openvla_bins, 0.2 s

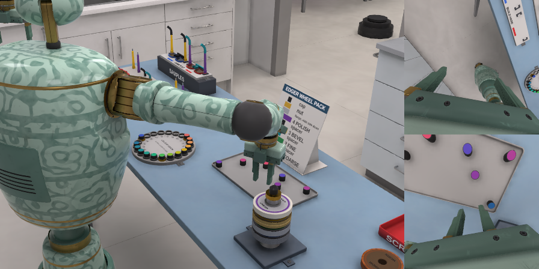R 180 130 1515, -1 88 48, 88 23 -41, 32. L -677 -338 1843, 0 88 47, 98 9 -18, 110. Base. Camera 911, 0 -88 -47

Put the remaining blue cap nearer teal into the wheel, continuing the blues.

144 148 116 127 143 135 75 128 128 128 128 128 128 255 128 128 128
